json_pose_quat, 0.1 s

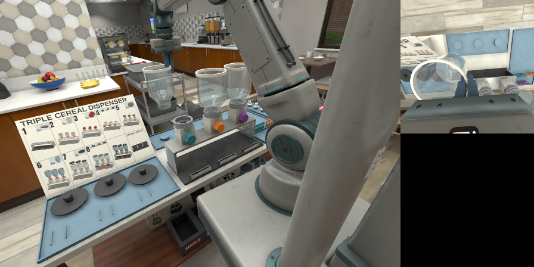R 618 92 359, 0 0 -100, 8 -100 0, 5. Base. Camera -144 337 502, 78 -37 -50, -46 -88 -7
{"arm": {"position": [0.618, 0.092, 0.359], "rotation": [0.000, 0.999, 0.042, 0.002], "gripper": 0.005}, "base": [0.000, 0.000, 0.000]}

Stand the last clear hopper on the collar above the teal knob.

{"arm": {"position": [0.563, 0.088, 0.374], "rotation": [-0.001, 0.999, 0.041, 0.000], "gripper": 0.000}}
